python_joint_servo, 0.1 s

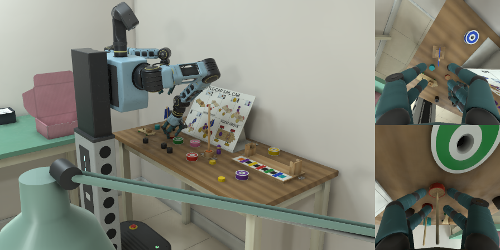R joints 96 13 -130 105 -89 26 82, 359 53 23, -5 43 -90, -100 -9 1, 37, tips 19 -28 130, 19 26 131, -19 19 128, -19 -20 128. L joints 97 57 -94 107 -86 91 -6, 462 239 212, 0 0 -100, 56 -83 0, 39, tips 19 28 131, 19 -28 131, -19 -28 131, -19 28 131. Torso joints 676. Base. Camera -817 -1606 719, 59 75 -30, 79 -62 0
right.servo_j([1.679, 0.232, -2.273, 1.829, -1.554, 0.447, 1.424])
right.gripper.move(0.037)
right.move_thumb(0.019, -0.028, 0.130)
right.move_index(0.019, 0.026, 0.131)
right.move_middle(-0.019, 0.019, 0.128)
right.move_ring(-0.019, -0.020, 0.128)
left.servo_j([1.699, 0.998, -1.634, 1.867, -1.494, 1.591, -0.103])
left.gripper.move(0.039)
left.move_thumb(0.019, 0.028, 0.131)
left.move_index(0.019, -0.028, 0.131)
left.move_middle(-0.019, -0.028, 0.131)
left.move_ring(-0.019, 0.028, 0.131)
torso.move(0.676)
base.move(0.000, 0.000, 0.000)

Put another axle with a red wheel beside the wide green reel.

right.servo_j([1.706, 0.249, -2.255, 1.855, -1.530, 0.468, 1.414])
right.gripper.move(0.038)
right.move_thumb(0.019, -0.028, 0.131)
right.move_ring(-0.019, -0.019, 0.128)
left.gripper.move(0.040)
left.move_middle(-0.019, -0.027, 0.131)
